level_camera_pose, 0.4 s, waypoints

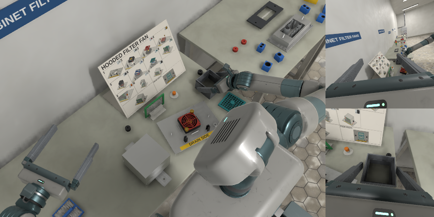R 224 1225 918, -49 71 51, 73 0 69, 126. L -266 794 390, 38 7 92, 92 9 -39, 128. Camera 1273, -1 85 53, 100 1 0
R556806479451571551573500569126 L434699347538507592592509461128

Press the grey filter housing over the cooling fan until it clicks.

R556806479451571552573500569092
